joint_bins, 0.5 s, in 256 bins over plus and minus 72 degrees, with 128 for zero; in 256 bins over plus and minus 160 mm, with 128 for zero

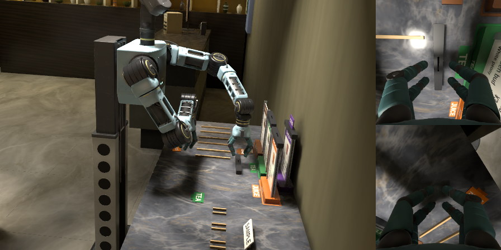R joints 31 3 -83 106 33 -104 -47, 230 79 66, 0 0 -100, -74 68 0, 14, tips 18 -15 131, 19 15 131, -19 15 131, -19 -15 132. L joints 83 16 -113 79 -92 64 66, 482 52 69, 0 0 -100, 100 2 0, 38, tips 18 27 131, 19 -27 131, -19 -27 131, -19 27 131. Torso joints 727. Base. Camera 396 -1622 782, -9 94 -34, 99 11 5

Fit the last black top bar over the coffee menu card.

128 128 128 128 128 128 128 32 128 128 128 128 128 128 128 128 128 128 128 128 120 124 127 118 126 124 124 87 128 128 128 128 128 128 128 128 128 128 128 128 128 128 128 128
